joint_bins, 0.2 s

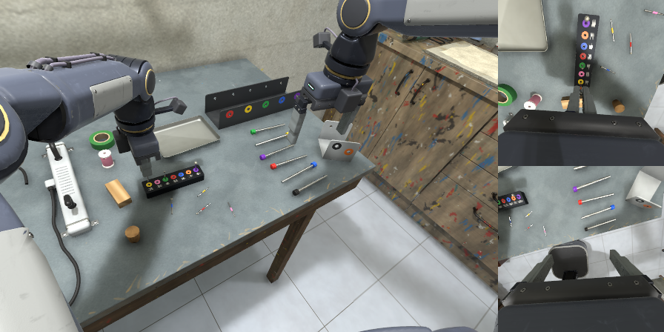R joints -11 25 -1 90 -21 70 18, 482 -189 231, 0 0 -100, 0 -100 0, 110. L joints 4 61 24 62 -44 70 -54, 616 137 78, 0 0 -100, -99 -13 0, 5. Torso joints 475. Camera 165 147 554, 60 -36 -72, -39 -91 14

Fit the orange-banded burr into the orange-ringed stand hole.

128 128 128 128 128 128 128 255 121 125 130 121 131 139 129 1 128
